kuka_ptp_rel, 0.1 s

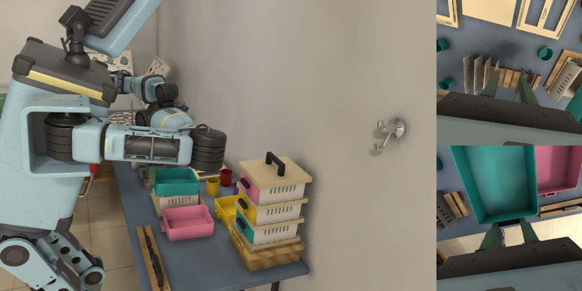R joints 107 19 -96 131 82 -87 112, 284 -37 131, 0 0 -100, 0 -100 0, 43. L joints 90 55 -73 123 80 -97 66, 402 240 141, -1 0 -100, -1 -100 0, 40. Torso joints 452. Base. Camera 83 -1117 738, 35 85 -40, 93 -35 6

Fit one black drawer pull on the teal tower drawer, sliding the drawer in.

R: PTP_REL {A1 -0.14, A2 -0.59, A3 -0.15, A4 -0.18, A5 -0.53, A6 0.01, A7 0.54}
R: GRIP(32.7)
